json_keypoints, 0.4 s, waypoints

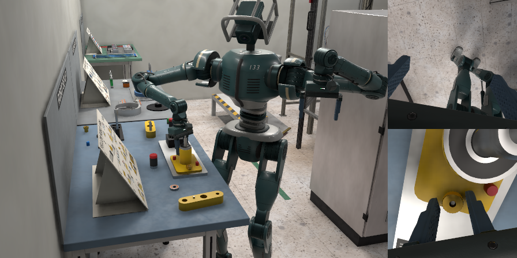R 313 -188 898, 3 10 -99, 96 -26 0, 36. L 311 390 1168, 0 0 -100, 34 -94 0, 110. Base. Camera 1668 674 1608, -81 -48 -35, -51 86 0
{"right": {"points": [309.7, -200.3, 1016.9, 286.2, -180.9, 897.5, 340.2, -195.7, 897.6]}, "left": {"points": [310.8, 390.7, 1288.4, 332.8, 329.1, 1168.6, 288.8, 451.5, 1168.2]}, "base": [0.0, 0.0, 0.000]}

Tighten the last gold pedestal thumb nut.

{"right": {"points": [313.3, -188.4, 1017.5, 286.2, -181.0, 897.5, 340.2, -195.8, 897.5]}, "left": {"points": [311.4, 390.0, 1288.5, 332.7, 328.9, 1168.3, 289.3, 451.5, 1168.7]}, "base": [-0.4, 0.1, 0.000]}
